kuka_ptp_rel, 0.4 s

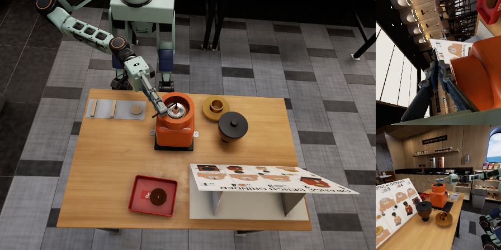R joints 67 108 81 127 -12 -28 -9, 628 146 230, 84 55 0, 1 -1 -100, 4. Torso joints 317. Base. Camera 1004 183 850, -46 6 -89, -1 100 8

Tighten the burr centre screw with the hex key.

PTP_REL {A1 -4.47, A2 -2.55, A3 -3.31, A4 5.35, A5 -5.97, A6 -20.27, A7 6.13}
GRIP(0.0)
